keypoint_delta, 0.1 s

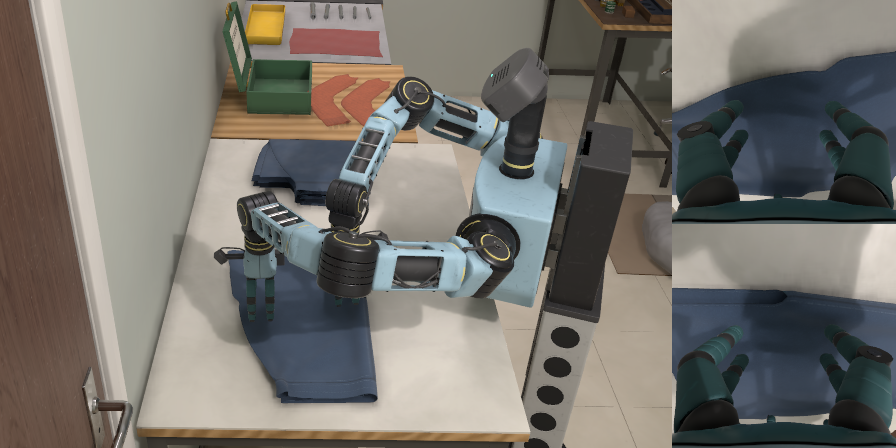R 48 1056 1319, 0 100 0, 17 0 -98, 84, tips 18 -50 131, 19 50 131, -19 50 131, -19 -50 131. L -122 1057 1264, 0 100 -1, -7 1 100, 85, tips 19 51 132, 19 -50 132, -19 -50 131, -19 51 132. Base. Camera 1914, 2 56 83, 100 -3 0

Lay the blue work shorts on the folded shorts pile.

R502514490507499505491499494i500500500m500500500r500499500 L500513517500499506497500497t500500500i500500500m500500500r500500500 B500500500
